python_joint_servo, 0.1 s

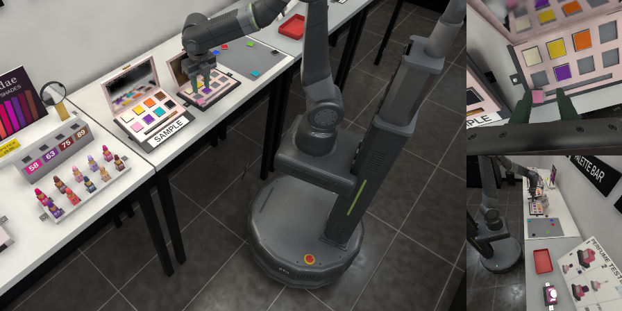R joints -22 23 92 -1 65 48, 482 97 925, 0 -1 -100, -44 -90 1, 38. Torso joints 353. Camera -49 921 1708, 28 -58 -77, -89 -45 1
arm.servo_j([-0.381, 0.405, 1.611, -0.010, 1.128, 0.844])
arm.gripper.move(0.038)
torso.move(0.353)

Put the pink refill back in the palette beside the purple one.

arm.servo_j([-0.431, 0.408, 1.630, -0.001, 1.102, 0.936])
